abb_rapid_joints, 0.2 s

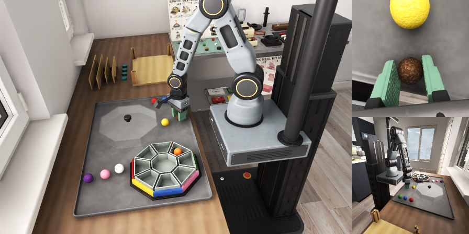R joints 24 19 142 0 19 -56, 317 -115 29, 0 0 -100, 51 -86 0, 32. Torso joints 434. Base. Camera 419 869 753, -7 -80 -59, -99 12 -5
MoveAbsJ [24.3,18.8,141.9,0.4,19.1,-55.6], vmax, fine, tool0;
g_MoveTo 32.3;
Set_torso [433.7];
Set_base [0.0,0.0,0.0];

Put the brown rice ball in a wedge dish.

MoveAbsJ [24.3,14.6,142.1,0.4,23.1,-55.5], vmax, fine, tool0;
g_MoveTo 30.5;
